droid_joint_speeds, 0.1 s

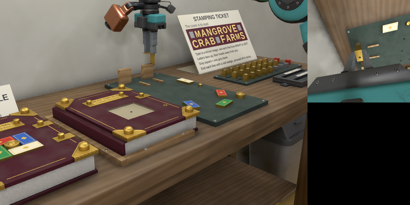R joints 7 30 62 0 88 -96, 944 -110 100, 0 0 -100, -100 2 0, 21. Base. Camera 78 705 315, 68 -65 -32, -69 -72 -1

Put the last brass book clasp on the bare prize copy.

[-0.12, -0.39, 0.51, 0.00, -0.12, 0.12, 0.85, 0.000, 0.000, 0.00]
